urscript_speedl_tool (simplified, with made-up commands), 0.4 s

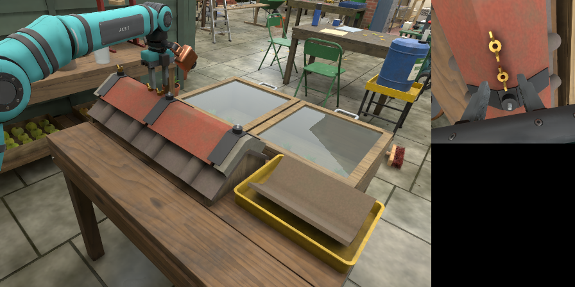R -181 391 975, 0 100 0, 66 0 75, 44. Base. Camera 618, 4 55 84, 100 -6 0

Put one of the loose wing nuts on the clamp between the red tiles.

speedl(in_tool([-0.003, -0.001, 0.076, 0.00, -0.01, -0.07]), a=5)
rq_move(153)
set_base([0.000, 0.000, 0.000])
